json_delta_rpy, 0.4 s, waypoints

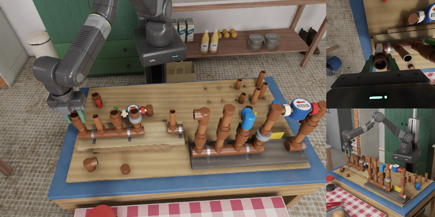R 576 -437 147, 0 0 -100, 21 98 0, 39. Base. Camera 1144 -236 763, -65 14 -75, 25 97 -3

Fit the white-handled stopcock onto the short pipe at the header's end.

{"arm": {"position": {"x": 1.9, "y": -0.5, "z": -4.0}, "rotation": {"roll": 0.1, "pitch": 0.5, "yaw": -0.5}, "grip": 0.51}, "base": {"forward": 0.1, "left": -0.1, "turn_left": 0.0}}
